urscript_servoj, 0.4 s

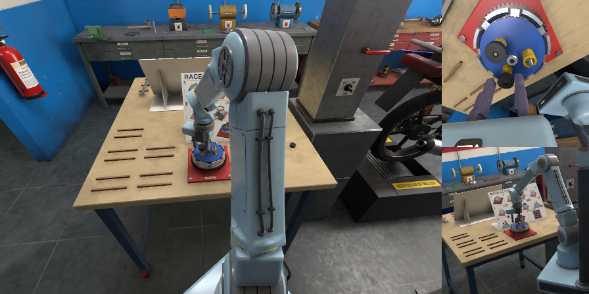R joints 41 22 20 112 -25 55 -148, 465 -185 109, 1 0 -100, -88 -47 -1, 34. Torso joints 456. Head -40 42. Camera 4 131 611, 57 -48 -67, -64 -76 0
servoj([0.7079, 0.3817, 0.3536, 1.9556, -0.4294, 0.9621, -2.5802])
rq_move(133)
set_torso([0.456])
set_head([-0.7002, 0.7323])

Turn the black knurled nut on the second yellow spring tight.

servoj([0.5938, 0.3666, 0.2294, 1.9642, -0.3641, 0.9494, -2.0661])
rq_move(204)
set_head([-0.6973, 0.7327])
